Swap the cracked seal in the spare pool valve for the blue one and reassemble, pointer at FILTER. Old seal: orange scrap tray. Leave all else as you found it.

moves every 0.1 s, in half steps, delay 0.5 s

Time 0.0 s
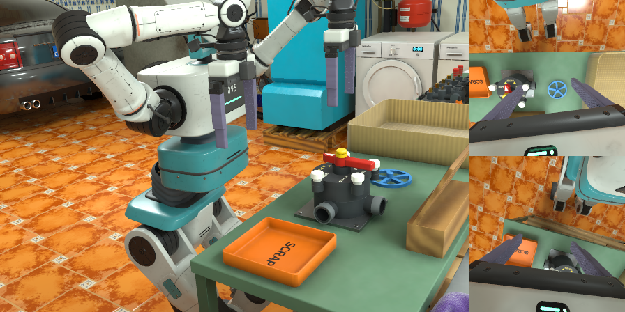C520 R494579507500600500549500587128e424517481 L561572550500600500549500587128e555517624

hold
R500496500 L500496500
R500484500e500484500 L500484500e500484500
R500468500e500466500 L500468500e500466500
R500456500e500458500 L500456500e500458500
R500450500e500458502 L500450500e499458498
R500452500e500458502 L500452500e499458498
R500460500e500460500 L500460500e500460500
R500462500e500460500 L500462500e500460500
R500462500e500460500 L500462500e500460500
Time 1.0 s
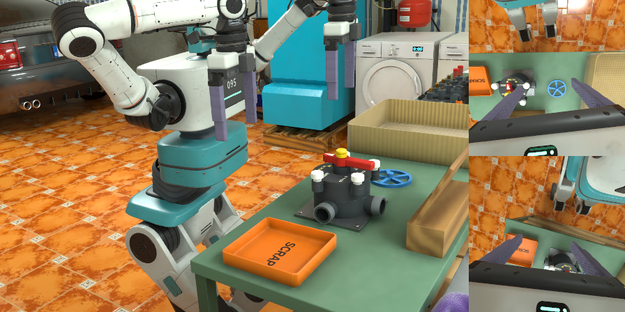C520 R494572507500600500549500587128e424511481 L561566550500600500549500587128e555511624

R500462500e500460500 L500460500e500460500
R500462500e500460500 L500462500e500460500
R500468500e500462498 L500470500e502462500
R500484500e501474496 L500484500e503474503
hold
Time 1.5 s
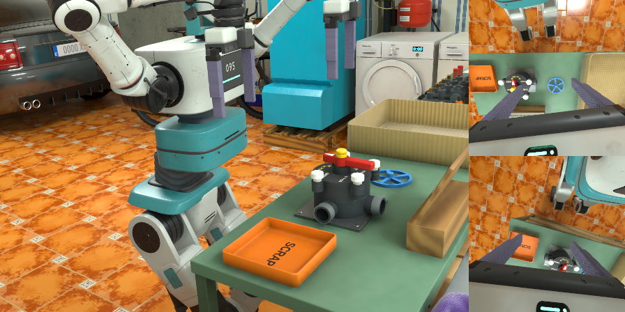C520 R494561507500600500549500587128e424501481 L561555550500600500549500587128e555502624

hold
hold
hold
hold
B500500496
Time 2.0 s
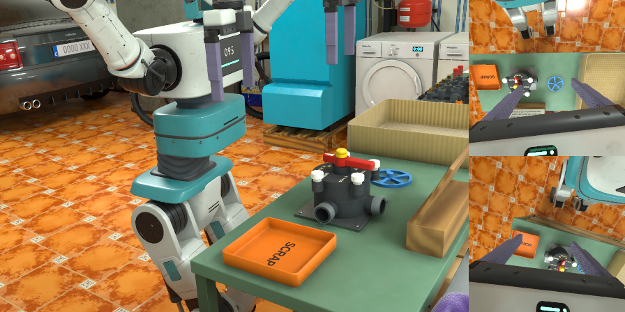C520 R494554507500600500549500587128e424491480 L561547550500600500549500587128e555492624

B501500487
B501500475
L499500498 B501500463
R498500500 B502500451
B503500442
R498500500 B503500435
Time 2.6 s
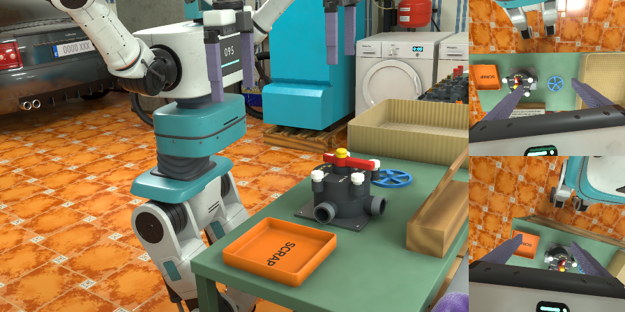C520 R494554507500600500549500587128e423491481 L561547550500600500549500587128e555492623

L499500498 B502500430
R498498500 B502500427
B503499426
B503499428
B503500431
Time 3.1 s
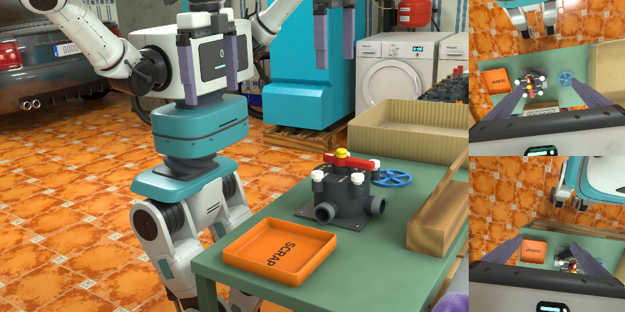C520 R478554502500600500564500577128e402492490 L552547531500600500564500577128e561492602

B503500437
B502500445
L502500500 B502500455
B501500466
R502500500 B501500477
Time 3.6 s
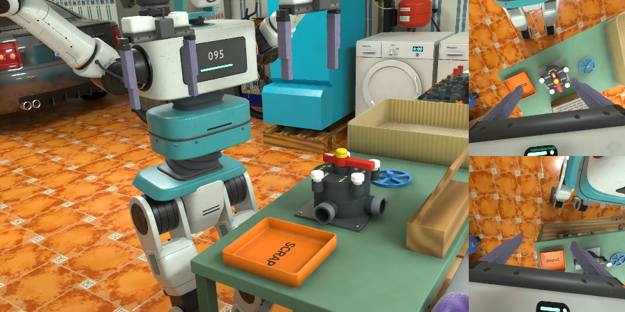C520 R453554499500600500583500556128e376492509 L532547507500600500583500556128e560492572

L502500500 B500500490
R502500499 L504500501
hold
hold
L498500500
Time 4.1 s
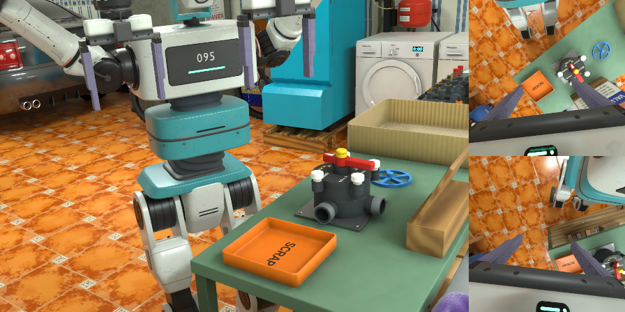C520 R437554501500600500592500540128e365492523 L516547495500600500592500540128e556492556

hold
hold
L515514506500496500500
L534530511500490500500
L555546518500484500500
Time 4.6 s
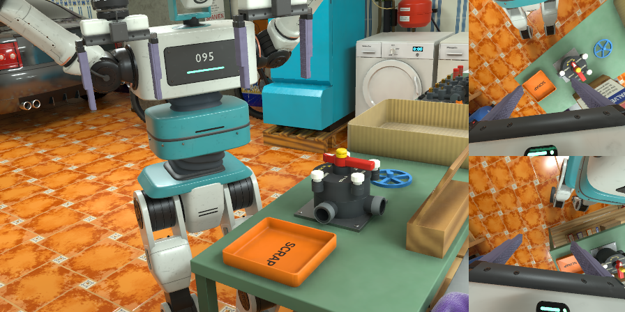C520 R437554501500600500592500539128e365491523 L516547495500600500592500539128e556492556

L566558523500476500500
L572562525500472500500e556518539
L574564525500470500500e551518542
L572566526500468500500e550522539
L570566524500468500500e546526537
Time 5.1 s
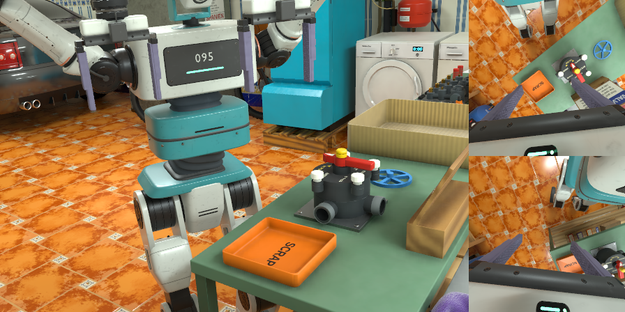C520 R436554501500600500592500539128e365491523 L519550496500600500591500542128e560493558

L564564523500470500500e539526533
L555560518500474500500e532526527
L538548514500482500500e521520516
L521534507500488498500
L510516502
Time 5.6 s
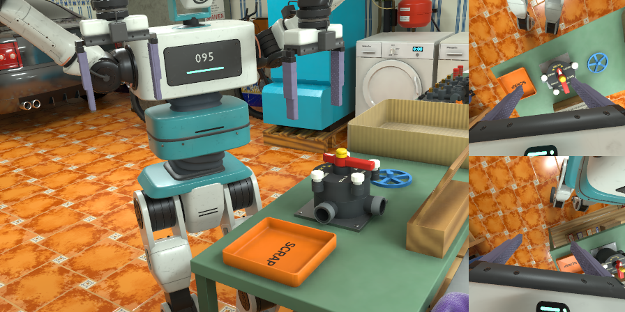C520 R437554501500600500592500539128e365491523 L540570503500600500574500567128e578500570

hold
L500500500
hold
hold
L500512500500500500460
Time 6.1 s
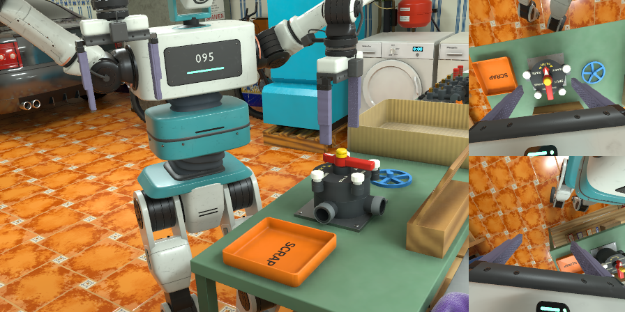C520 R437554501500600500592500539128e365492523 L551583507500600500560500580128e583505575

L500526500500500500460
L500536498500500500460
L500540498500500500460
L500534500500500500460
L500524500500500502460
L500510500500500502460
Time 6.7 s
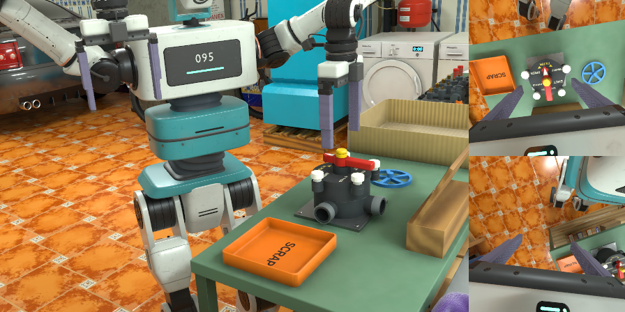C520 R436554501500600500592500539128e365492523 L552586507500600500560500580120e584506574

L500502500500500500475
L500500500500500500460
L500500500500500500460
hold
hold
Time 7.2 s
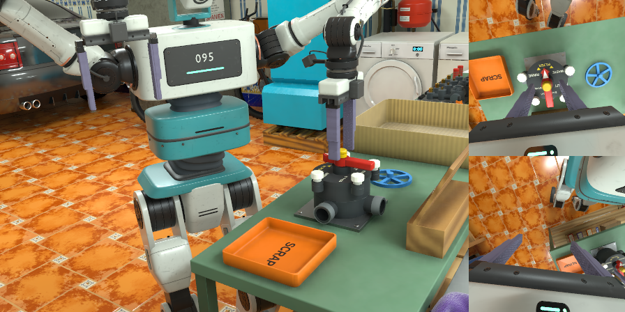C520 R437554501500600500592500539128e365492523 L552594507500600500560500580047e585509573

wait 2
L500486500
L500474500
L498460500e492480506
L493466504
L474478512
L455492524
L435506535
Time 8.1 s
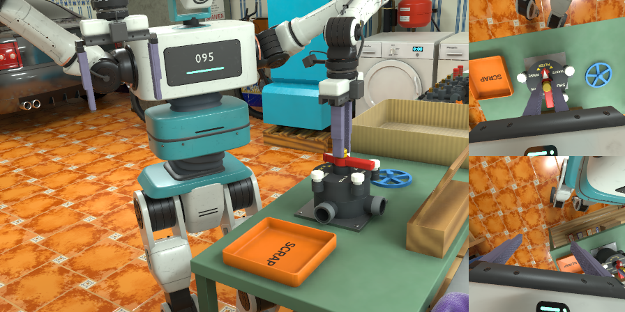C520 R437554501500600500592500539128e365492523 L552593507500600500560500580023e585509573

L422522540
L424540539e481488479
L436558533
L450574525
L464588520
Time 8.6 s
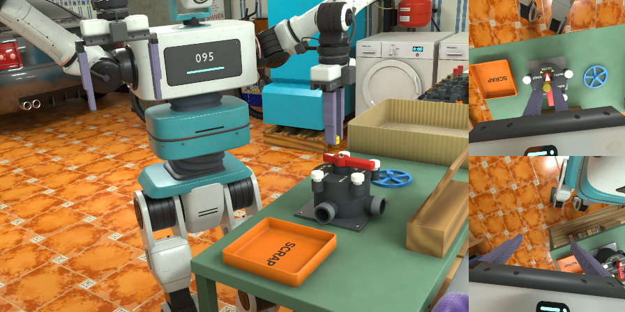C520 R437554501500600500592500539128e365491523 L544586511500600500560500580023e582504574

L476594513e487526455
L483594508e487530455
L491584504e502552461
L498570501e509556471
L500548500e508542484
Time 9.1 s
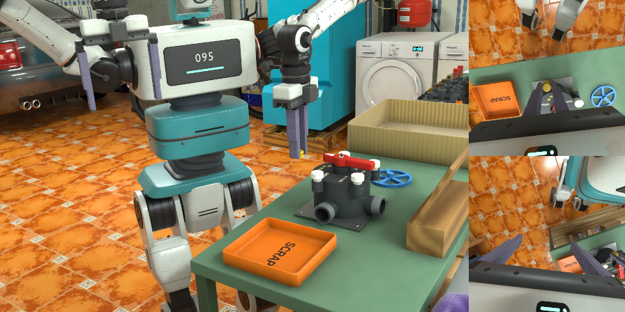C520 R436554501500600500592500539128e365491523 L527602520500600500560500580023e578505565

L500528500e506530491
L500514500e505524495
L500506500500500500517e508516500
Le506508501
hold
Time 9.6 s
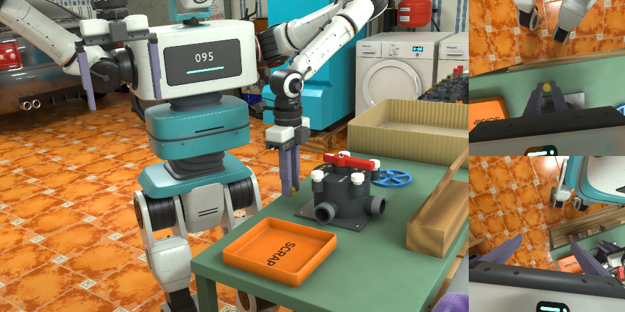C520 R437554501500600500592500539128e365491523 L524624521500600500560500580023e577517555

hold
hold
hold
hold
hold
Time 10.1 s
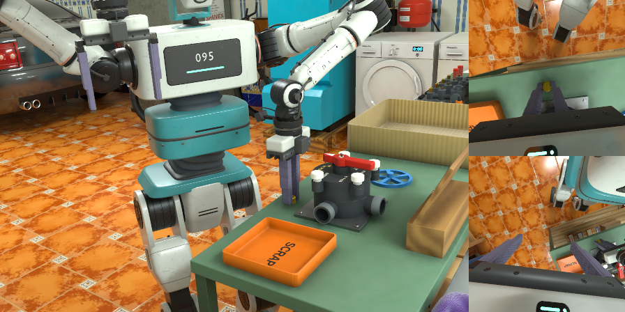C520 R437554501500600500592500539128e365491523 L524627521500600500560500580023e579521555

L502476500
L502450500500498500508
L502426499
L505408497
L512398493
L524400487e506460543
L538412481
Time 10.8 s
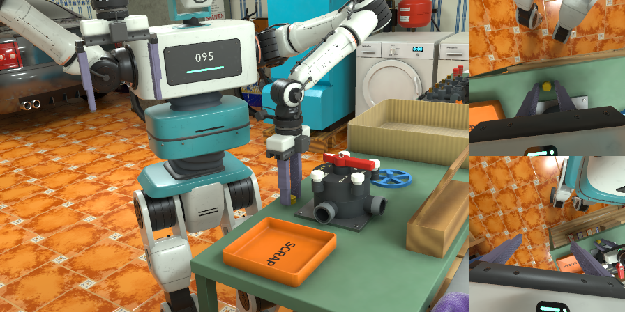C520 R437554501500600500592500539128e365491523 L524623521500600500560500580040e580518557

L550426474
L569452464
L581474459500502498500
L580496461
L569510464
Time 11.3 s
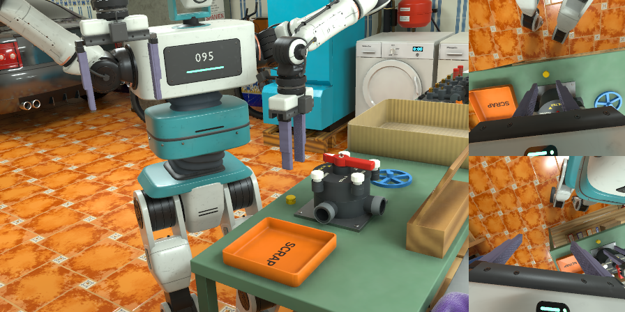C520 R436554501500600500592500539128e365491523 L528598519500600499559501580048e582508569

L545526476e505514497
L521536489e501510494
L505540495
L500536498
L500520500
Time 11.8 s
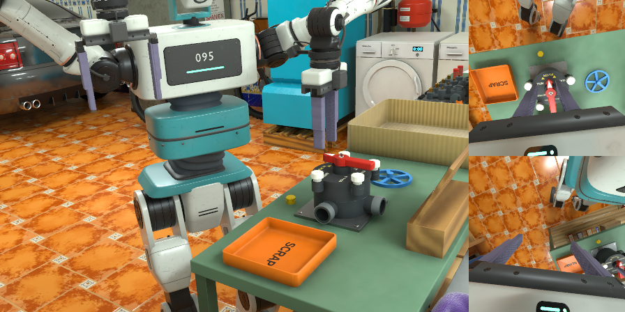C520 R437554501500600500592500539128e365491523 L547589509500600500560500580048e587512573

L500506500
hold
L500500500500500500460
L500500500500500500460
L500500500500500500460
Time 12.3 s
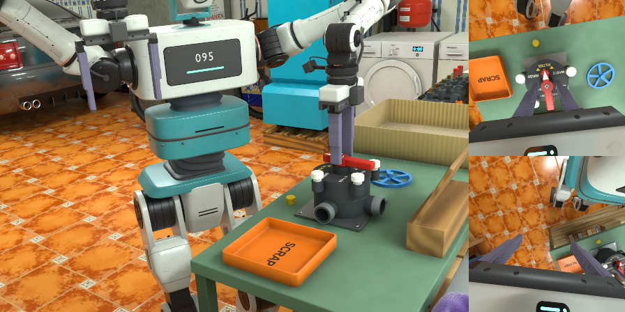C520 R436554501500600500592500539128e365491523 L552597507500600500560500580048e587515571

L500500500500500500460
L500500500500500500490
L500500500500500500490
L500500500500500500490
hold
hold
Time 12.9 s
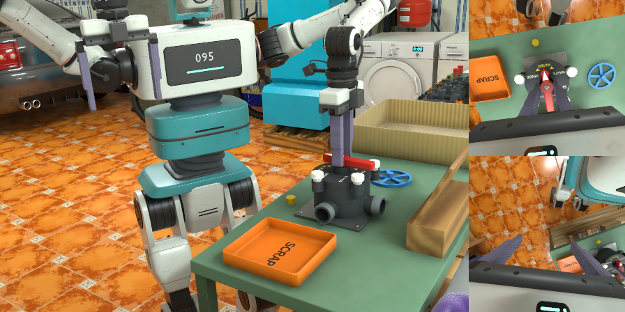C520 R437554501500600500592500539128e365491523 L552598507500600500560500580031e587515571

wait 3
L500484500
L500468500
L500456498
L500446500
L499432498
L500426498e488470507
L500418494e483466504
L498408491e479466501
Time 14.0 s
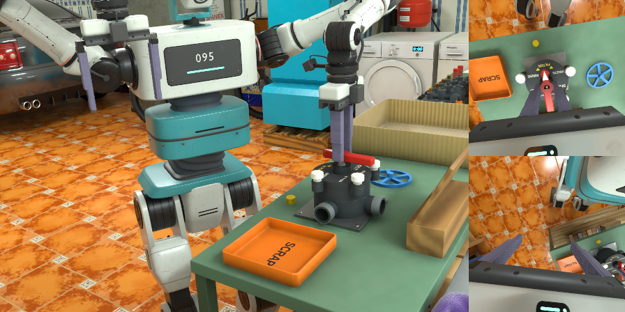C520 R437554501500600500592500539128e365491523 L552595507500600500560500580031e587514572

L498402483e473466491
L500406475e470468482
L501424465e466474473
L501444455e462482463
L500468444500500500500e462492453
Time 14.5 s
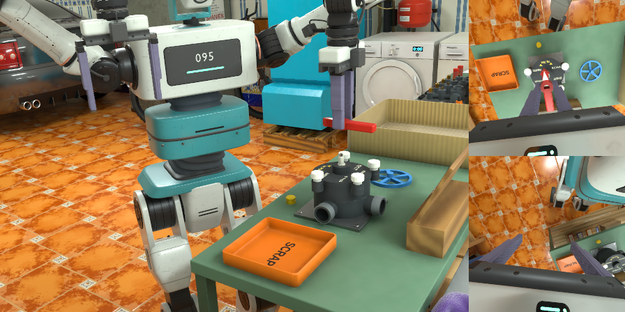C520 R437554501500600500592500539128e365491523 L552571505500600500560500580031e583506574

L500490436e462502445
L500516426e460514438
L500538419
L501550424
L502556435
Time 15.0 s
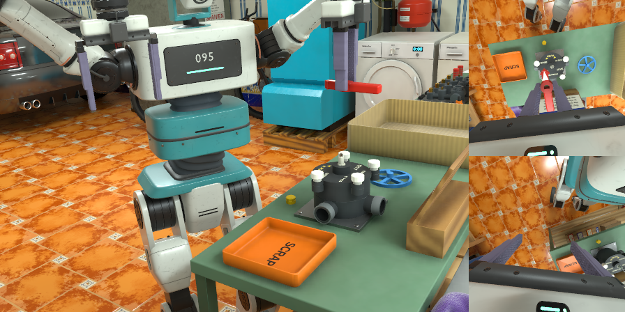C520 R436554501500600500592500539128e365491523 L552552495500600500560500580031e573500565

L502558451
L501560465
L500576477e503528486
L502594486e513532491
L501602490e517540492
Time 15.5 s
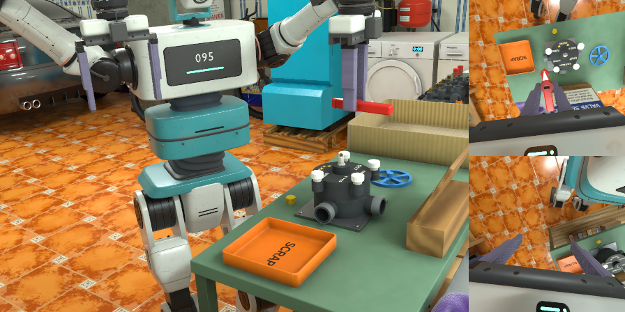C520 R436554501500600500592500539128e365491523 L552562475499600501560500580031e563508548

L500604492e515542491
L501602494e512542493
L500602498
L499602498
L500600498
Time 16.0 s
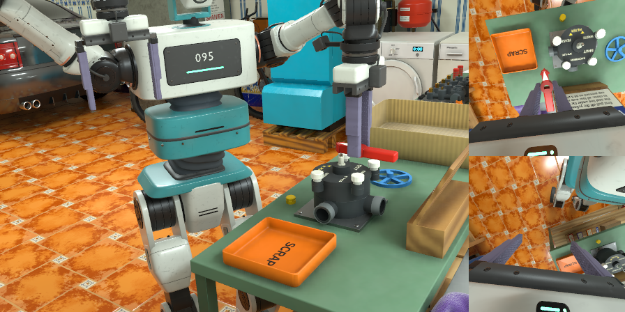C520 R437554501500600500592500539128e365491523 L552585469500600500560500580031e563517543

L500590498e499542489
L500574498498502500500e496532491
L498550500
L500532502500500500500
L502514500
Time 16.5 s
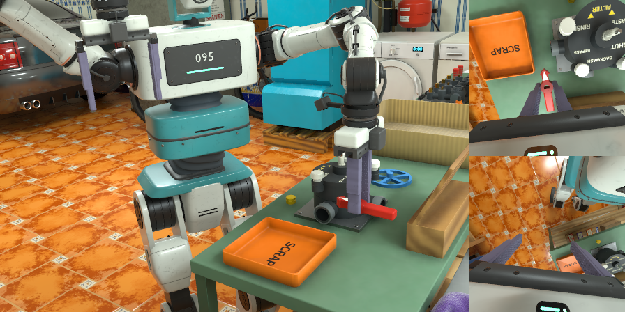C520 R437554501500600500592500539128e365492523 L552611468500600500560500580031e566528540

L500506500500500500517
hold
hold
hold
hold
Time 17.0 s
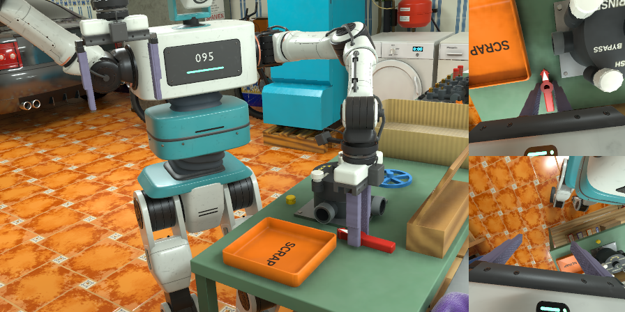C520 R437554501500600500592500539128e365491523 L552627468500600500561500579031e565537538

hold
hold
hold
L500476500500524500500
L500452500500554500494
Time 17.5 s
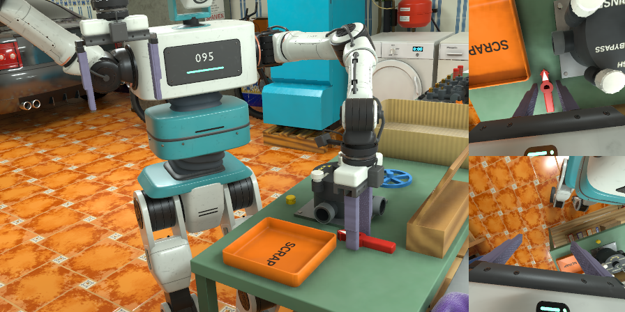C520 R437554501500600500592500539128e365491523 L552627468500600500561500579048e565537538

L501430502500578500500
L500420506500594500500e509462513
L501416513500604500500e512458518
L503416521500606498500e517460523
L504422534500608498500e525464531
L505430547502610500500e533470539
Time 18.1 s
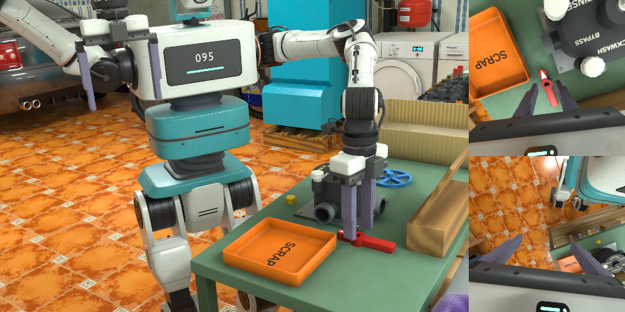C520 R436554501500600500592500539128e365491523 L552618468500600500585500552048e567534540

L508442560502610500500e542476548
L507456570500610500500e547480557
L506474580500610500500e548488562
L507486584502610499500e548500564
L509492587502612499500e545508565
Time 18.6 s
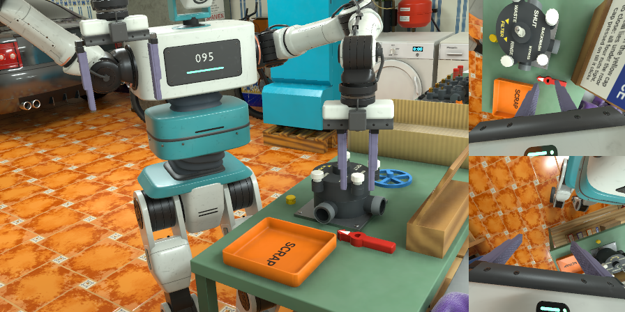C520 R436554501500600500592500539128e365492523 L553596475500600500589500454042e573523548

L509498587502612500500e543512567
L509500587502610500500e539514568
L509502587502608500500e534518569
L508514582502608500500e530524568
L508528574502608500500e524528560
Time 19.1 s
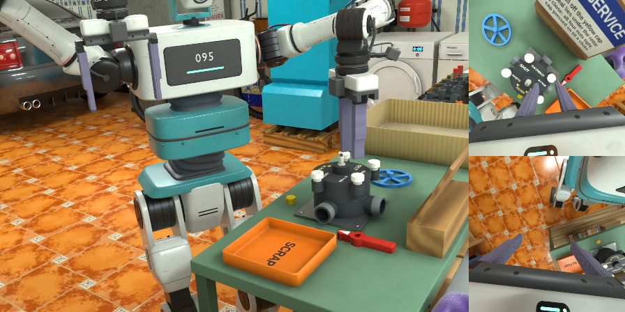C520 R436554501500600500592500539128e365492523 L555588497500600499503499400042e587521566

L505544553502606499500e518530542
L502556532502602499500e511528521
L501552513502586500500
L500540502502568500460
L500520500500538500460
